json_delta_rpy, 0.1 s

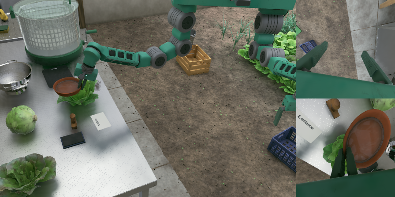R 271 -763 151, 5 -38 -92, 10 -92 38, 8. L 534 236 221, 0 0 -100, 0 -100 0, 104. Base. Camera 1423 -388 1040, -78 0 -63, -3 100 4

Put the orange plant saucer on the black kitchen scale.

{"right": {"position": {"x": -20.4, "y": -11.8, "z": 0.0}, "rotation": {"roll": -0.2, "pitch": 0.0, "yaw": -1.4}, "grip": 0.00}}
